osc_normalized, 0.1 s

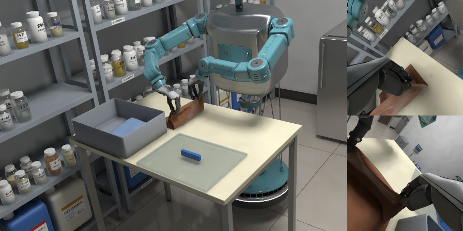R 527 -114 85, 9 7 -99, 1 100 7, 0, tips 16 45 122, 23 55 126, 4 53 124. L 341 -107 85, 3 8 -100, 1 100 8, 0, tips 16 -43 122, 25 -53 125, 5 -54 124. Base. Camera 1858 1116 953, -66 -61 -44, -63 76 -12

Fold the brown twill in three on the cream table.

[-0.003, -0.044, -0.001, 0.024, -0.019, 0.001, 1.00, 0.000, 0.000, 0.000, 0.000, 0.000, 0.000, 0.000, 0.000, 0.000, -0.003, -0.048, -0.001, 0.033, -0.007, 0.013, 1.00, 0.000, 0.000, 0.000, 0.000, 0.000, 0.000, 0.000, 0.000, 0.000, 0.000, 0.000, 0.000]
